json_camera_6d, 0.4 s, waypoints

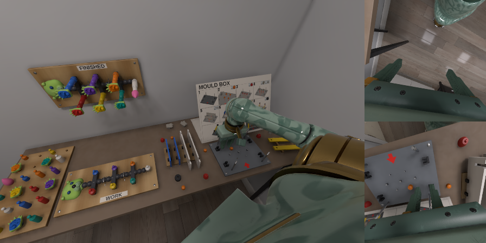R 197 107 609, 0 71 70, -96 19 -19, 22. L -463 451 180, 0 70 71, 47 63 -62, 110. Base. Head -36 44. Camera 579, 0 -72 -70
{"right": {"position": [0.197, 0.107, 0.609], "rotation": [0.265, 0.677, -0.686, -0.964, 0.187, -0.188], "gripper": 0.022}, "left": {"position": [-0.463, 0.451, 0.180], "rotation": [0.882, -0.338, 0.328, 0.470, 0.628, -0.620], "gripper": 0.110}, "base": [0.000, 0.000, 0.000], "head": [-0.625, 0.772]}

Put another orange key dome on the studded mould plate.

{"right": {"position": [0.112, 0.120, 0.555], "rotation": [0.229, 0.678, -0.698, -0.973, 0.156, -0.167], "gripper": 0.036}, "left": {"position": [-0.463, 0.451, 0.180], "rotation": [0.882, -0.338, 0.327, 0.470, 0.628, -0.620], "gripper": 0.110}, "base": [0.000, 0.000, 0.000], "head": [-0.625, 0.772]}
